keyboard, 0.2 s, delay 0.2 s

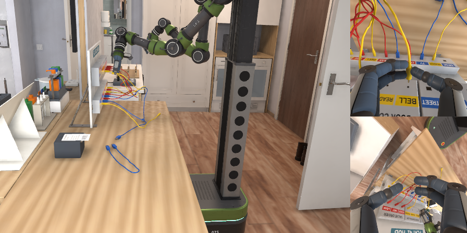R -170 296 2275, -19 94 -28, 83 0 -56, 20, tips 0 -19 130, 12 18 131, -12 18 131. L -337 371 1871, -17 99 1, 8 3 -100, 4, tips 0 12 128, 12 -9 130, -12 -9 130. Base. Camera 1429, 1 31 95, 100 -5 0

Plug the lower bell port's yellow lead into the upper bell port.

L> a1 f1 x4
